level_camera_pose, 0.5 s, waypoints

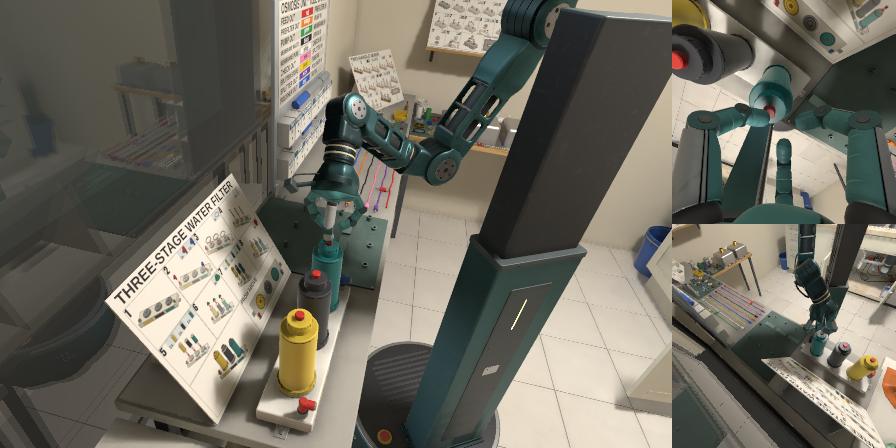R 33 481 674, 0 100 0, 15 0 99, 33, tips 0 -27 141, 20 12 136, -20 12 137. Base. Camera 697, 5 56 82, 100 -9 0
R508620419500600500515500599033t500500500i500500500m500500500 B500500500

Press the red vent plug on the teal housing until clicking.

R515607420500600500515500599055t500491500i510507505m489507505
